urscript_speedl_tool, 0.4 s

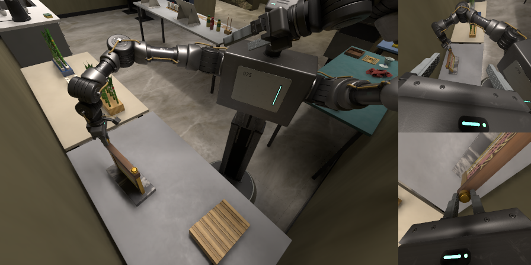R -394 695 560, 0 100 0, 23 0 -97, 27. L 120 194 490, -70 57 44, 68 33 65, 110. Base. Camera 944, 4 74 67, 100 -6 0

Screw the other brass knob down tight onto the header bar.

speedl(in_tool([-0.001, 0.001, 0.000, 0.00, 0.00, -0.08]), a=5) # right
rq_move(157) # right
speedl(in_tool([0.000, 0.000, 0.000, 0.00, 0.00, 0.00]), a=5) # left
rq_move(0) # left
set_base([0.000, 0.000, 0.000])
